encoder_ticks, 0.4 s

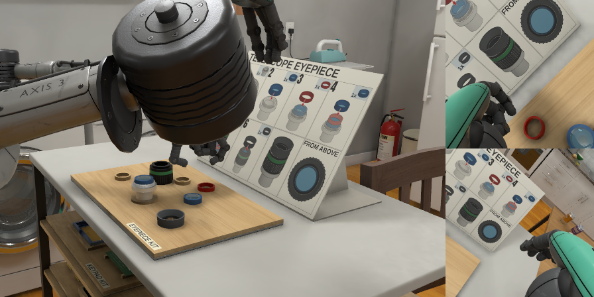R joints 118 45 -71 101 -101 98 -126, 517 -147 313, 0 0 -100, 100 0 0, 96, tips 15 -12 123, 21 106 124, 4 106 125, -13 107 122, -28 104 102. L joints 91 35 -81 92 60 -68 45, 606 67 61, -3 0 -100, -96 26 3, 30, tips 16 -16 107, 16 -78 108, 6 -44 74, -10 -40 66, -21 -39 60. Torso joints 224. Camera 44 -739 398, 59 76 -29, 80 -60 3
3386,2556,1240,3199,895,3167,611,96,15,-12,123,21,106,124,4,106,125,-13,107,122,-28,104,102,3087,2445,1125,3091,2735,1271,2556,30,16,-16,107,16,-78,108,6,-44,74,-10,-40,66,-21,-39,60,224

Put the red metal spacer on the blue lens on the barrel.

3386,2556,1240,3199,895,3167,610,96,15,-12,123,21,106,124,4,106,125,-13,107,122,-28,104,102,3076,2418,1119,3040,2716,1298,2540,30,16,-15,108,16,-78,108,6,-44,74,-10,-40,66,-21,-39,60,224
